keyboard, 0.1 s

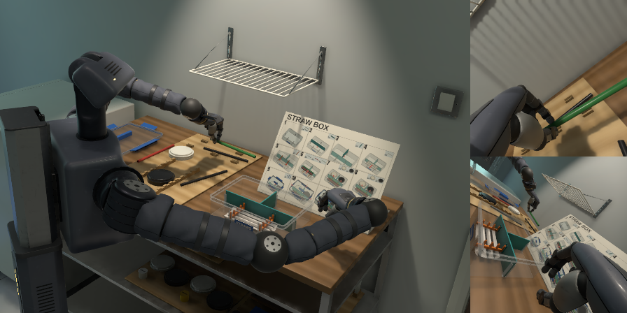R 314 789 1307, -16 87 47, -29 -50 82, 26, tips 15 26 124, 24 67 125, 6 67 125, -10 40 66, -22 39 59. L -23 791 1818, 11 97 23, -54 26 -80, 0, tips 15 -37 125, 16 -57 126, 7 -45 64, -10 -42 57, -22 -41 52. Base. Camera 1705, 3 43 90, 100 -6 0

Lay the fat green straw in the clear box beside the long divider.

L> d5 s23
